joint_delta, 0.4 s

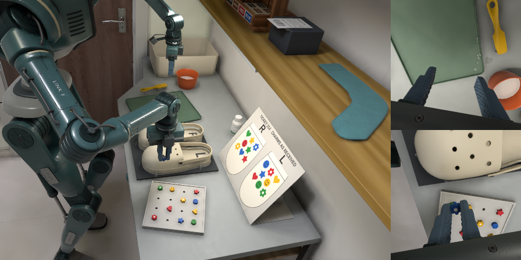R joints 47 40 -73 101 -124 85 -52, 408 -171 121, 0 -1 -100, 94 35 0, 15. L joints 79 69 -105 110 77 -68 44, 389 336 180, 0 1 -100, 0 100 1, 60. Torso joints 456. Base. Camera 453 -982 868, 5 79 -61, 99 2 10

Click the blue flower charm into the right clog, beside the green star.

R544307445392480523445485 L500500500500500501499500 B500500500
